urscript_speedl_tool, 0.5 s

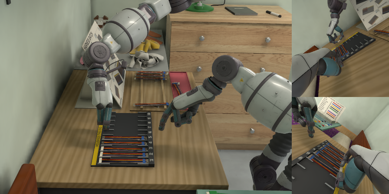R -124 644 1127, 3 100 -5, 11 -5 -99, 10, tips 24 36 133, 26 78 136, 8 55 82. L 146 619 1071, 1 100 -1, 100 -1 2, 0, tips 44 -96 117, 40 -136 150, 7 -50 81. Base. Camera 697, 1 42 91, 100 -3 0

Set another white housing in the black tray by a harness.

speedl(in_tool([-0.046, 0.057, 0.050, 0.01, -0.01, 0.29]), a=5) # right
rq_move(255) # right
set_thumb([0.000, 0.000, 0.000]) # right
set_index([0.000, 0.000, 0.000]) # right
set_middle([0.000, 0.000, 0.000]) # right
speedl(in_tool([0.000, 0.000, 0.000, 0.00, 0.00, 0.00]), a=5) # left
rq_move(255) # left
set_thumb([0.000, 0.000, 0.000]) # left
set_index([0.000, 0.000, 0.000]) # left
set_middle([0.000, 0.000, 0.000]) # left
set_base([0.000, 0.000, 0.000])
